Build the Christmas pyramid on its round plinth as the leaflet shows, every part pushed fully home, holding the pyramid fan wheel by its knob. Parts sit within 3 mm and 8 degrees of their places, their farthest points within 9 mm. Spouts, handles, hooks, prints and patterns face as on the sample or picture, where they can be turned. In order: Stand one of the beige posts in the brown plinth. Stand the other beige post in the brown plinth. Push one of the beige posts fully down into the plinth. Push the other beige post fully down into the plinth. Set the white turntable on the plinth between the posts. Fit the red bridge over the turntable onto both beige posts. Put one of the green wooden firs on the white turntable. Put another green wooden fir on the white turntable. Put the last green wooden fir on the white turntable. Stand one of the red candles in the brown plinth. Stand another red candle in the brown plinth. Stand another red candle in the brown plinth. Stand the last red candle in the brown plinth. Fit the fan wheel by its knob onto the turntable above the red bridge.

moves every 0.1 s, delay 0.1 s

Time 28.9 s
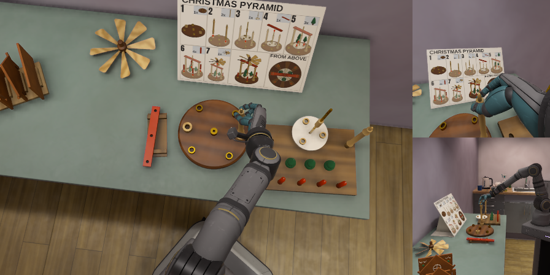C574 R522744337447573544564500577004t513528605i513551606m506537563e493673239

R506499495
hold
hold
hold
R501500499
R502500498
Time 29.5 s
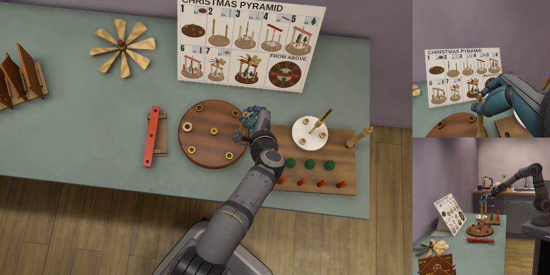C574 R523744336447573544564500577003t513528605i513551606m506537563e493673238

R503500498
hold
R500499500
R499497501
R498493501
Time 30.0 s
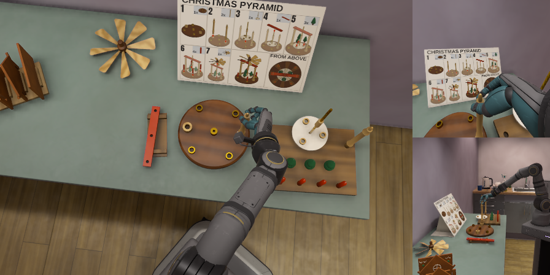C574 R524744335447573544564500577004t513528605i513551606m506537563e494673238

R498490502
R499490501
R501491500
R503495498
R504498496
